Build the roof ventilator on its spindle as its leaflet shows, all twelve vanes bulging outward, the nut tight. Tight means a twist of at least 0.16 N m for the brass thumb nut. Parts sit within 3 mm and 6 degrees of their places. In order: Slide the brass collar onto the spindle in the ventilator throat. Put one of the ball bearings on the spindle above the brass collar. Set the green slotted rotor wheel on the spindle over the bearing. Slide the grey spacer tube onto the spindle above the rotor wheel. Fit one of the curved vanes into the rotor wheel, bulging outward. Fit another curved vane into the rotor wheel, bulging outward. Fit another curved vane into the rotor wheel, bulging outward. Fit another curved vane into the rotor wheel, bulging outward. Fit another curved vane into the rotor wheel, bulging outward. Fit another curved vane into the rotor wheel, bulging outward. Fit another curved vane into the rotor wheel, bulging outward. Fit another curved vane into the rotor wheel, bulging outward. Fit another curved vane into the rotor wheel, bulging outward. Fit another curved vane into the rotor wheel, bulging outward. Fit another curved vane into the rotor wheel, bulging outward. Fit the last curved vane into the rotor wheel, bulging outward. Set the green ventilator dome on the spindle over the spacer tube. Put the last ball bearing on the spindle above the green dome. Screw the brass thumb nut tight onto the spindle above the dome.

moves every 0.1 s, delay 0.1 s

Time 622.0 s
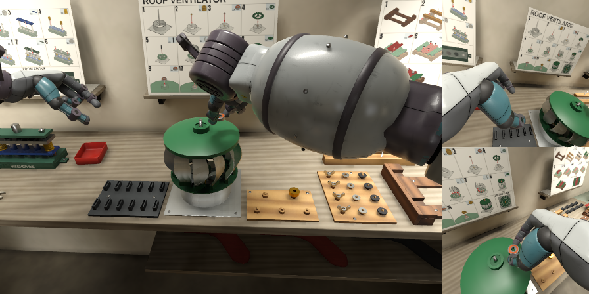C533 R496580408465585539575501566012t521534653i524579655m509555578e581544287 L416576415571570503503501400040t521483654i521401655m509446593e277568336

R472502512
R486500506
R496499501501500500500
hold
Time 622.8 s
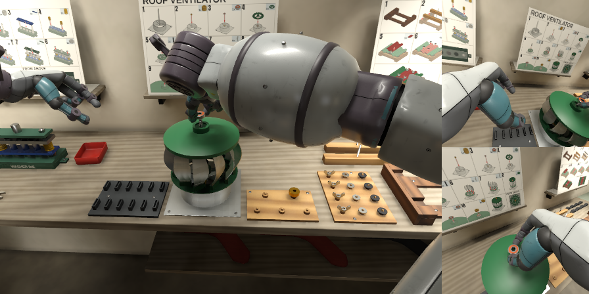C533 R486580412465585540575500566012t521534653i524579655m509555578e574543298 L416576415571570503503501400040t521483654i521401655m509446593e277568335

R502505499
R501506499
R500506500
R500506500
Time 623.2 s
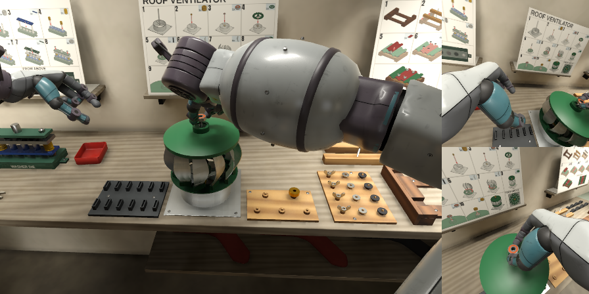C533 R487583411465585540575500566012t523534653i523579655m509555578e574544298 L416576415571570503503501400040t521483654i521401655m509446593e277568335

R500506500
R500506500e501500499
R500504500
hold
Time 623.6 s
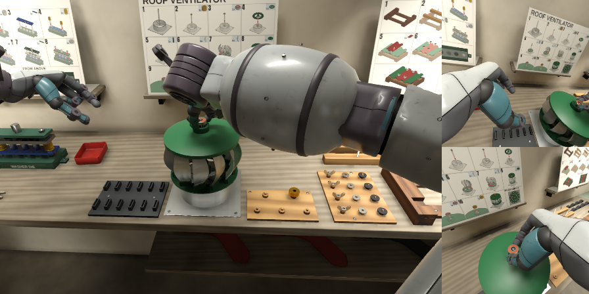C533 R487585412465585540575500566012t523534653i523579655m509555578e575545298 L416576415571570503503501400040t521483654i521401655m509446593e277568335

hold
R500500500500496500500t500509498i501492498
R501499500500494500500t500503499i500497499
R502499500500495500500t500499500i500501500
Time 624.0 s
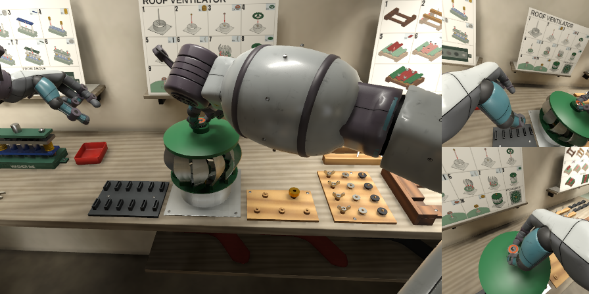C533 R487585412464585539573500568013t523534653i523579655m509555578e575545297 L416576415571570503503501400040t521483654i521401655m509446593e277568335

hold
Rt500499500
R500499499i500501500
R506492495t501497500i500503500
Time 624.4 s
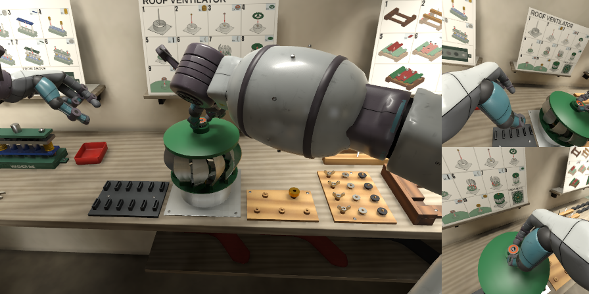C533 R487585412463585538571500570015t523532653i523581655m509555578e576546296 L416576415571570503503501400040t521483654i521401655m509446593e277568335

R515485490499499498500t500494500i499508500m500499504
R530487485497496495500t499493500i499509500m500499507
R543495483495494493500t499496500i499506500m500500507e517495467
R550502483493493491500m500500508e519499464
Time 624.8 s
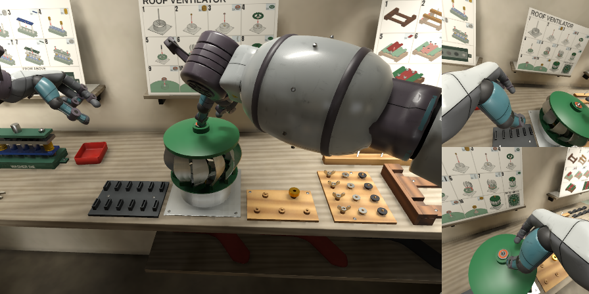C533 R496581407465587534569499573025t522526653i522589655m509554583e579544290 L415576415571570503503501400040t521483654i521401655m509446593e277568335

R550507484493492491500t499500500m499500507e517500465
R547514487493492491500m499500506
R545522490493493490500
R541531495494493490500m500500502
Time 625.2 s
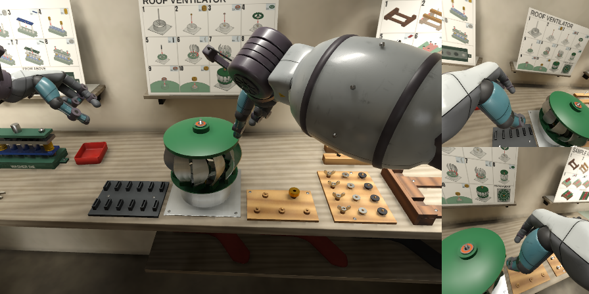C533 R516585400474594522560498580026t521526653i522590655m508554592e586544276 L416576414571570503503501400040t521483654i521401655m509446593e277568336

R536537499494493491500
R533542501494494492500e505512493
R531544503495494492500e504511495
R530543503495494492500
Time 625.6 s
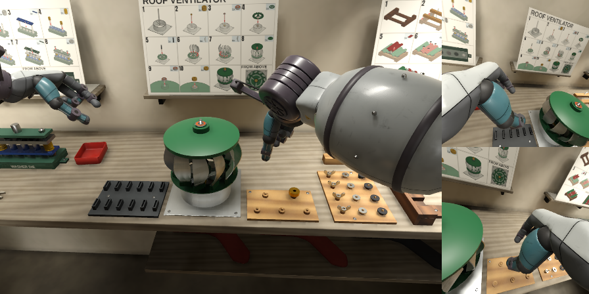C533 R532601399484598511552498586026t521526653i522590655m508554593e589550271 L416576415571570503503501400040t521483654i521401655m509446593e277568335

R530543503495494492500
R530544503495494492500
R528544503495495492500
R520542502497496494500e500513504
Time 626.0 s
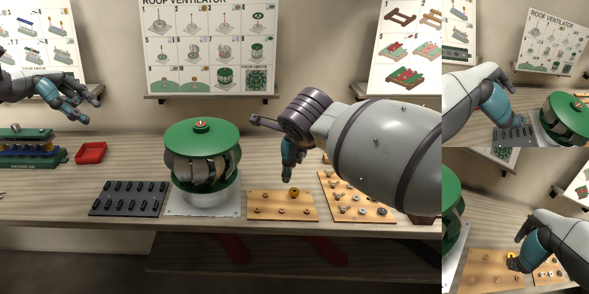C533 R544619400495600503543500590026t521526653i522590655m508554593e590556271 L416576415571570503503501400040t521483654i521401655m509446593e277568335

R511539502498497496500e500512504
R503532502e499509505
R499524502e499510505
R498512502e499504503
